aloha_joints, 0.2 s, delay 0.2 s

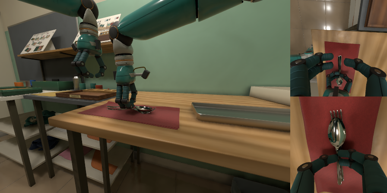R joints 134 7 -88 61 97 -82 -100, 488 194 18, 12 -3 -99, -99 -3 -12, 0, tips 0 -10 130, 12 7 130, -12 7 131. L joints 147 96 -107 109 -71 88 39, 477 344 124, 0 1 -100, 100 -1 0, 22, tips 0 20 129, 12 -19 131, -12 -19 131. Torso joints 325. Base. Camera 176 30 122, 93 31 -18, 32 -95 0
[2.562, 1.680, -1.872, 1.905, -1.243, 1.530, 0.676, 0.18, 0.000, 0.020, 0.129, 0.012, -0.019, 0.131, -0.012, -0.019, 0.131, 2.331, 0.117, -1.533, 1.059, 1.690, -1.437, -1.743, 0.00, 0.000, -0.010, 0.130, 0.012, 0.007, 0.130, -0.012, 0.007, 0.131, 0.325, 0.000, 0.000, 0.000]

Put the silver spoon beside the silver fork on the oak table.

[2.562, 1.680, -1.872, 1.905, -1.243, 1.530, 0.676, 0.18, 0.000, 0.021, 0.129, 0.012, -0.019, 0.131, -0.012, -0.019, 0.131, 2.329, 0.119, -1.533, 1.062, 1.689, -1.434, -1.742, 0.09, 0.000, -0.016, 0.130, 0.012, 0.014, 0.130, -0.012, 0.015, 0.131, 0.325, 0.000, 0.000, 0.000]
